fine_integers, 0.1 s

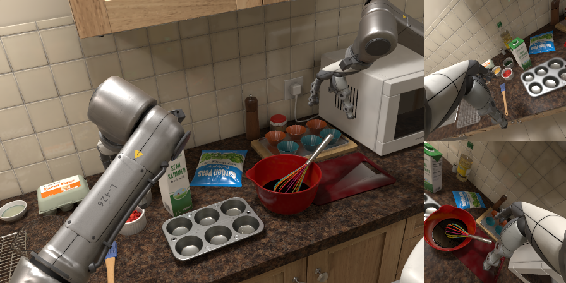R 584 -214 283, 0 0 -100, 100 0 0, 104, tips 9 -10 133, 26 112 135, 7 113 135, -11 43 71. L 544 341 311, 0 0 -100, -100 0 0, 104, tips 9 10 133, 25 -112 135, 7 -113 135, -11 -113 131. Base. Camera -78 479 735, 78 -40 -49, -50 -86 -10
58374,-21409,28287,-22195,-22209,43,10370,875,-1007,13303,2584,11216,13495,653,11267,13535,-1117,4328,7146,54413,34119,31055,22198,-22195,-25,10370,877,991,13309,2491,-11246,13485,650,-11257,13531,-1137,-11318,13131,0,0,0

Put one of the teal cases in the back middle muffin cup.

58327,-21265,28362,-22192,-22205,29,10370,877,-993,13308,2591,11222,13493,654,11266,13535,-1184,4350,7143,54365,34265,31054,22192,-22192,-3,10370,877,992,13309,2492,-11245,13485,650,-11257,13531,-1137,-11318,13131,1472,4910,-19
